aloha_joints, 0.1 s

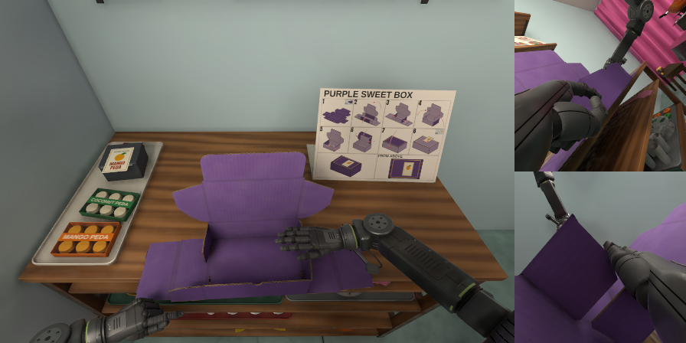R joints 21 42 -44 82 126 -64 -97, 408 -115 864, -6 60 -80, -1 80 60, 25, tips 44 87 63, 22 121 82, 3 129 85, -15 122 82, -33 102 73. L joints -35 36 3 103 125 -60 -111, 271 206 839, 26 -62 -74, -28 68 -68, 0, tips 28 -66 79, 24 -93 102, 5 -34 54, -8 -31 50, -18 -32 46. Torso joints 800. Base. Camera 129 1 1472, 69 -1 -72, -1 -100 0
[-0.615, 0.636, 0.050, 1.790, 2.183, -1.045, -1.940, 0.00, 0.028, -0.066, 0.079, 0.024, -0.093, 0.102, 0.005, -0.034, 0.054, -0.008, -0.031, 0.050, -0.018, -0.032, 0.046, 0.364, 0.731, -0.764, 1.439, 2.192, -1.125, -1.692, 0.31, 0.044, 0.087, 0.063, 0.022, 0.121, 0.082, 0.003, 0.129, 0.085, -0.015, 0.122, 0.082, -0.033, 0.102, 0.073, 0.800, 0.000, 0.000, 0.000]

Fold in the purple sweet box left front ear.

[-0.613, 0.641, 0.059, 1.787, 2.181, -1.049, -1.931, 0.00, 0.027, -0.066, 0.079, 0.024, -0.093, 0.102, 0.005, -0.033, 0.055, -0.008, -0.031, 0.050, -0.018, -0.032, 0.046, 0.354, 0.713, -0.768, 1.405, 2.191, -1.132, -1.724, 0.40, 0.056, 0.080, 0.067, 0.022, 0.121, 0.081, 0.003, 0.129, 0.085, -0.015, 0.121, 0.082, -0.036, 0.102, 0.072, 0.799, 0.000, 0.000, 0.000]
